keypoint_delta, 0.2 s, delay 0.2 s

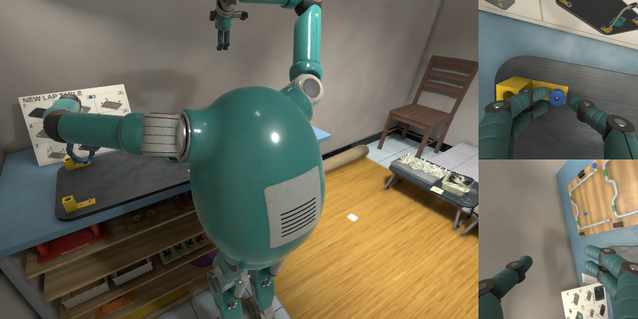R -76 126 1069, -20 62 76, 16 79 -60, 69, tips 0 -44 145, 12 43 147, -12 43 147. L -663 568 920, -7 100 -5, 80 9 60, 26, tips 0 22 145, 12 -21 146, -12 -21 146. Base. Camera 1466, -1 54 84, 100 1 0

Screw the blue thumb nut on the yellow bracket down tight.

R500500500499496502501503497t500500500i500500500m500500500 L498500502467498521534501475t500500500i500499500m500500500
